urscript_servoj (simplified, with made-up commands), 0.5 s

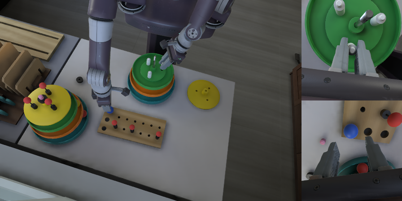R joints 2 49 8 89 0 35 73, 512 -209 109, -1 0 -100, 97 25 -1, 48. L joints -25 -5 49 120 97 18 40, 297 3 168, 13 -40 -91, -94 -33 0, 17. Torso joints 711. Base. Camera 837 -24 887, -44 0 -90, -16 98 8
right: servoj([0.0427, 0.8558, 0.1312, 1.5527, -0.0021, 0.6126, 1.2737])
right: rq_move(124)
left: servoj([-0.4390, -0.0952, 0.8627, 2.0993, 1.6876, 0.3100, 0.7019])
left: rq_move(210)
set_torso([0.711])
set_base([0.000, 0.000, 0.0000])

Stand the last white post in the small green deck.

left: servoj([-0.4379, -0.0989, 0.9089, 2.0652, 1.7122, 0.3115, 0.6750])
left: rq_move(229)
set_base([0.000, 0.000, -0.0003])
